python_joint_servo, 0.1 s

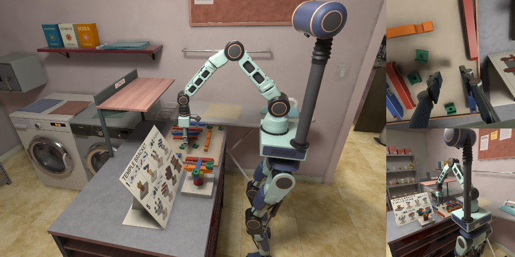R joints 0 37 10 102 -9 42 5, 522 67 95, -1 1 -100, -16 99 1, 43. Torso joints 431. Base. Camera 182 1160 844, 22 -84 -50, -97 -24 -3
arm.servo_j([0.006, 0.642, 0.181, 1.786, -0.151, 0.733, 0.092])
arm.gripper.move(0.043)
torso.move(0.431)
base.move(0.000, 0.000, 0.000)

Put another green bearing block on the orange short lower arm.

arm.servo_j([0.033, 0.702, 0.121, 1.707, -0.104, 0.735, 0.194])
